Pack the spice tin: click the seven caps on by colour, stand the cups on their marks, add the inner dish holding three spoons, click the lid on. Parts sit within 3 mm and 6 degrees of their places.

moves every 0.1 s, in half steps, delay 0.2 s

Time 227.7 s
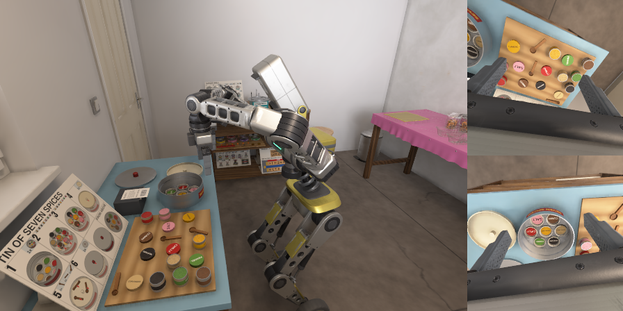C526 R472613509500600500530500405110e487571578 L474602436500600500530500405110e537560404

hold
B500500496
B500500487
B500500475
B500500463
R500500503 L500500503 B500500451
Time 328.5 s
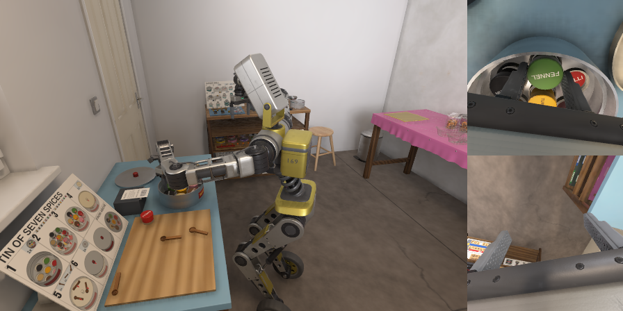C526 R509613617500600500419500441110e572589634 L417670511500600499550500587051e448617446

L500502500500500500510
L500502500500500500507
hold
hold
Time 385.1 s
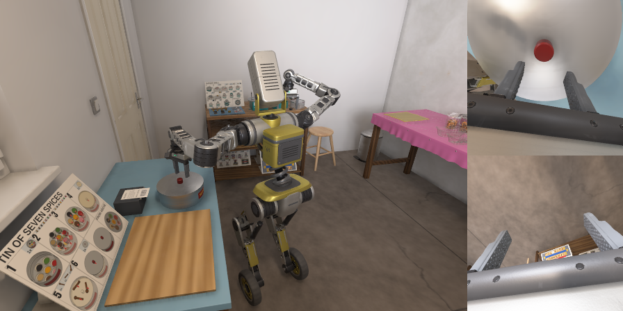C526 R587613649500600500400500507110e646589621 L435652513500600500418500557060e474598451

L523440562
L522442560e436480536
L517454548e453470534
L514468535e472468526
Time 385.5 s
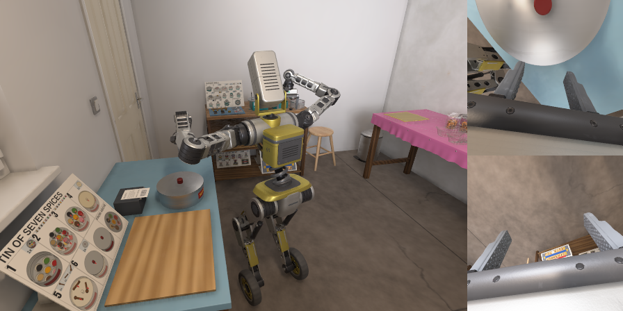C526 R586613649500600500400500507110e646589621 L440638526500600500418500557060e460596457

L507482520
hold
hold
hold
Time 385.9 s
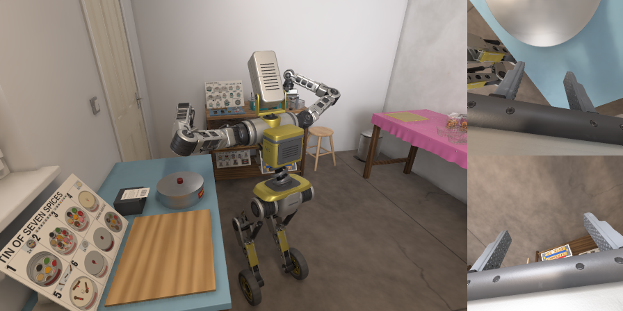C526 R587613649500600500400500507110e646589621 L442632533500600500418500557060e452591463

hold
hold
hold
hold
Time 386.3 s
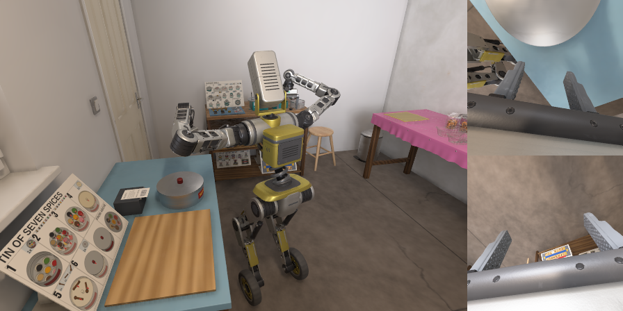C526 R587613649500600500400500507110e646589621 L442632533500600500418500557060e453591463

hold
hold
hold
hold
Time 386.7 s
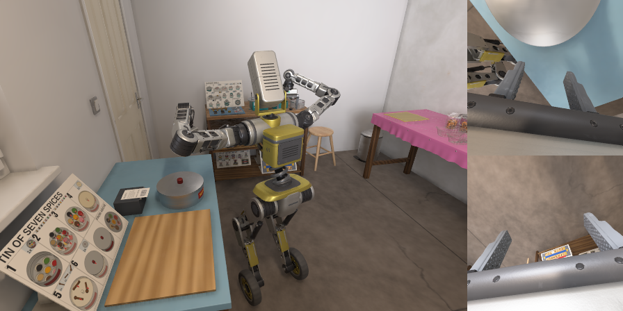C526 R587613649500600500400500507110e646589621 L442632533500600500418500557060e453591463

done
